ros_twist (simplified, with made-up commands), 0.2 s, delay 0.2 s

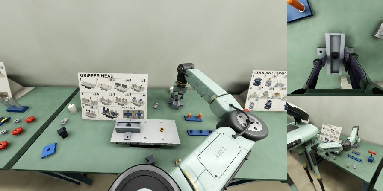R 767 -229 44, 0 0 -100, 25 97 0, 44. Base. Head 1 41. Camera 241 2 538, 76 2 -66, 2 -100 0

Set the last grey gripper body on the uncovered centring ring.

twist: {linear: {x: 0.000, y: 0.000, z: 0.044}, angular: {x: 0.00, y: 0.00, z: 0.00}}
gripper: {position: 0.034}
cmd_vel: {linear: {x: 0.000, y: 0.000}, angular: {z: 0.00}}
head: {pan: 0.00, tilt: 0.00}
